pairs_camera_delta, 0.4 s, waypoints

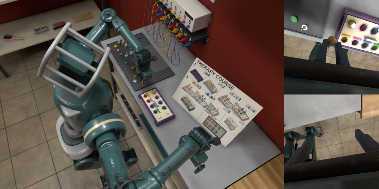R 194 264 896, 0 56 83, 45 74 -50, 110. L 8 -81 1283, -1 56 83, 50 72 -48, 20. Base. Camera 1937, 0 -56 -83

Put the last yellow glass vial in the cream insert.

R: position x=+0 y=-1 z=+0 | L: position x=+14 y=+49 z=-14 rotation rx=-0.3 ry=+1.7 rz=+2.1 grip=-5 | base forward=+0 left=+0 turn_left=+0.0
